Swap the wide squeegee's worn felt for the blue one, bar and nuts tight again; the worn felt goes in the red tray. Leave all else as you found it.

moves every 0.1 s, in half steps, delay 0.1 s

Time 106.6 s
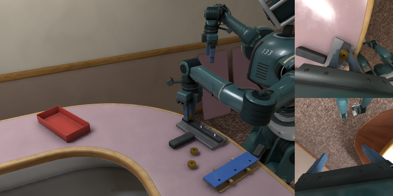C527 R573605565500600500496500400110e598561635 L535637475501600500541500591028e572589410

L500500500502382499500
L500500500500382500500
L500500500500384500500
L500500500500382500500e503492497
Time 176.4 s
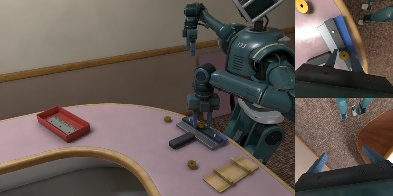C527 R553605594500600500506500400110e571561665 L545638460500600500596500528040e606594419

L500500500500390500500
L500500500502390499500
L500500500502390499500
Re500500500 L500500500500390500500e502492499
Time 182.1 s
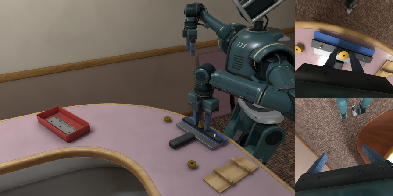C527 R553605594500600500506500400110e571561665 L545638460500600500578500438040e606594419

L500500500502390499500
L500500500500388500500
L500500500500388500500
L500500500500390500500
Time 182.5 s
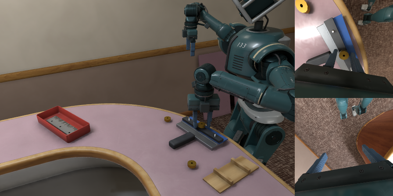C527 R553605594500600500506500400110e571561665 L545638460500600501596500528040e606595419

L500500500500390500500
L500500500500390500500
L500500500500390500500e499494498
L500500500502390499500
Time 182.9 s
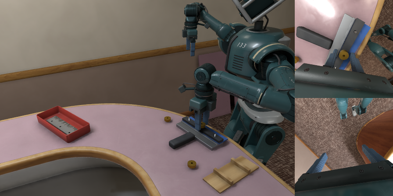C527 R553605594500600500506500400110e571561665 L545638460500600500553500585040e606594419

L500500500502390499500
L500502500500388500500
L500500500500388500500
L500500500500390500500
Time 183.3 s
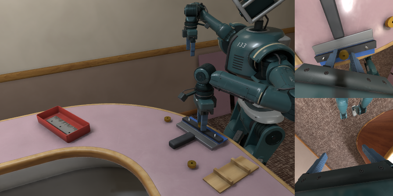C527 R553605594500600500506500400110e571561665 L545638460500600500471500596040e606594419

L500500500500390500500
L500500500502390499500
L500500500502390499500
Re500502500 L500500500499392498500e500494500
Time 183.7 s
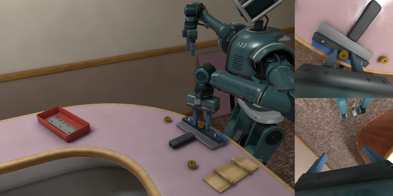C527 R553605594500600500506500400110e571561665 L545638460500600500405500533040e606595419

L500500500499404498500
L500498500500420500484
L500500500500454500500
L500500500500486500500
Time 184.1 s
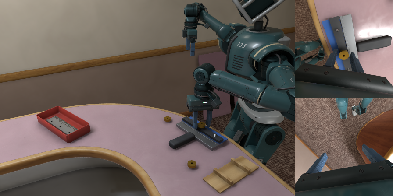C527 R553605594500600500506500400110e571561665 L545638460501600500403500476029e606594419

L500500500500498500500
hold
L500500500500500500495
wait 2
L500500500500550500500
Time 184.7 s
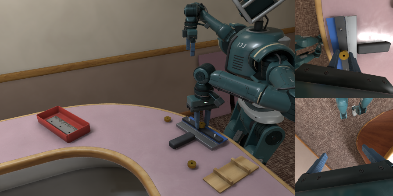C527 R553605594500600500506500400110e571561665 L545638460501600500402501480028e606594419

L500500500500600500500
L500500500500616500500
L500500500500618500500
L500500500500618500500
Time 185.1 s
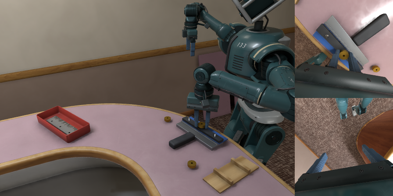C527 R553605594500600500506500400110e571561665 L545638460500600500422500563028e606594419

L500500500500616500500
L500500500500616500500
L500500500501618502500
L500500500501618502500e502494499
